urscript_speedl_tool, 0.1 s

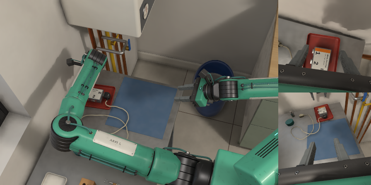R 100 1143 709, -82 51 27, 32 0 95, 44. L -324 1230 838, -44 89 9, 21 0 98, 75. Camera 2238, -5 85 53, 100 6 0

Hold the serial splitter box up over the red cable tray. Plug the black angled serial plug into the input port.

speedl(in_tool([0.000, 0.000, 0.000, 0.00, 0.00, 0.00]), a=5) # right
rq_move(153) # right
speedl(in_tool([0.008, -0.002, -0.020, 0.00, 0.00, 0.00]), a=5) # left
rq_move(81) # left
